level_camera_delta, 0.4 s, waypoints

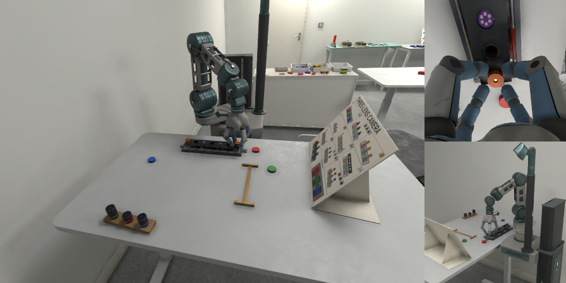R 88 516 837, 0 100 -1, 92 0 38, 36, tips 0 -28 158, 27 0 158, 0 28 157, -27 0 157. Base. Camera 568, -3 52 86, 100 7 0

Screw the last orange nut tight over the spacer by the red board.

R500500500500400501501t500500500i501500500m500500500r499500500
